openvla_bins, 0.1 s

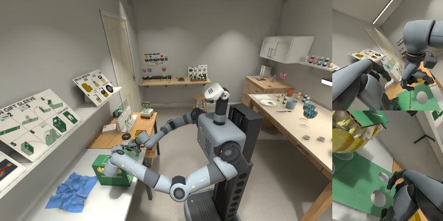R -254 323 1112, 6 72 69, -96 -14 23, 28, tips 17 16 108, 27 77 109, 6 44 75, -13 40 67. L -298 287 931, -7 44 89, 22 88 -42, 30, tips 17 -14 124, 26 -77 125, 6 -43 75, -13 -40 67. Base. Camera 924, -6 -88 -48

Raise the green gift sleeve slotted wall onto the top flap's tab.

128 126 133 117 132 137 76 128 128 128 128 128 128 128 128 128 128 128 128 128 128 128 128 128 128 84 128 128 128 128 128 128 128 128 128 128 128 128 128 128 128
